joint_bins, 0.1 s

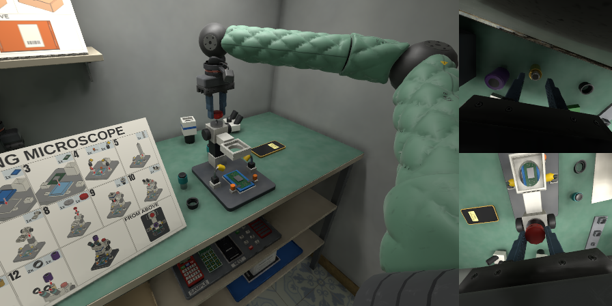R joints 123 63 -111 107 106 -94 -144, 720 -405 1034, 0 0 -100, -10 99 0, 37. L joints 95 29 -95 69 -85 89 -135, 980 182 891, 0 0 -100, 9 -100 0, 43. Torso joints 514. Base. Camera 138 -54 1296, 70 -49 -52, -57 -82 0

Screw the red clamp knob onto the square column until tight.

128 128 128 128 128 128 128 65 128 128 128 128 128 128 128 100 128 128 128 128
